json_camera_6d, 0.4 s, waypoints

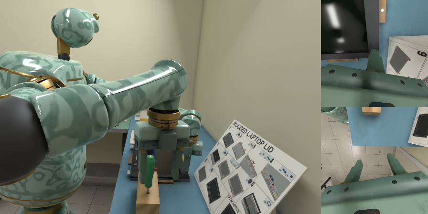R -3 153 486, -7 98 21, 95 -1 32, 66. L 110 259 914, -7 97 22, 98 11 -17, 0. Base. Camera 488, 7 -97 -21
{"right": {"position": [-0.003, 0.153, 0.486], "rotation": [-0.318, -0.222, 0.922, 0.946, -0.007, 0.325], "gripper": 0.066}, "left": {"position": [0.110, 0.259, 0.914], "rotation": [0.186, -0.208, 0.960, 0.980, 0.107, -0.167], "gripper": 0.000}, "base": [0.000, 0.000, 0.000]}

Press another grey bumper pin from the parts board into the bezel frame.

{"right": {"position": [-0.003, 0.153, 0.486], "rotation": [-0.331, -0.214, 0.919, 0.942, -0.014, 0.336], "gripper": 0.066}, "left": {"position": [0.109, 0.265, 0.916], "rotation": [0.185, -0.199, 0.962, 0.980, 0.114, -0.165], "gripper": 0.000}, "base": [0.000, -0.001, 0.000]}
